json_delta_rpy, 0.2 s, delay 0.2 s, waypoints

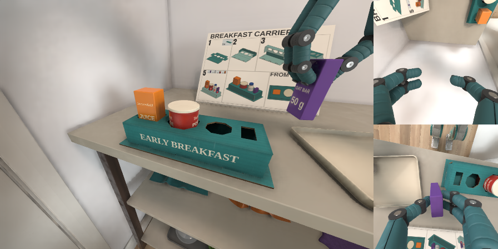R 436 -83 151, 0 4 -100, -18 98 4, 14, tips 0 -15 145, 12 16 146, -12 16 146. L 567 192 435, 21 53 -82, -98 12 -17, 49, tips 0 34 131, 12 -32 132, -12 -33 132. Base. Head 20 28. Camera 188 31 171, 83 30 -47, 34 -94 0

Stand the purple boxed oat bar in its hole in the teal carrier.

{"right": {"position": {"x": -32.6, "y": 73.3, "z": -2.0}, "rotation": {"roll": 0.2, "pitch": 0.6, "yaw": -11.0}, "grip": 0.01, "thumb": {"thumb_x": 0.0, "thumb_y": 24.9, "thumb_z": -13.8}, "index": {"index_x": 0.0, "index_y": -21.4, "index_z": -9.0}, "middle": {"middle_x": 0.0, "middle_y": -21.7, "middle_z": -9.1}}, "left": {"position": {"x": 0.0, "y": -0.1, "z": 0.4}, "rotation": {"roll": -0.4, "pitch": -0.2, "yaw": 0.0}, "grip": 0.40, "thumb": {"thumb_x": 0.0, "thumb_y": -0.5, "thumb_z": 1.3}, "index": {"index_x": 0.0, "index_y": -0.2, "index_z": -0.4}, "middle": {"middle_x": 0.0, "middle_y": -0.3, "middle_z": -0.6}}, "base": {"forward": 0.1, "left": -0.2, "turn_left": 0.0}, "head": {"pan": 0.2, "tilt": 0.0}}
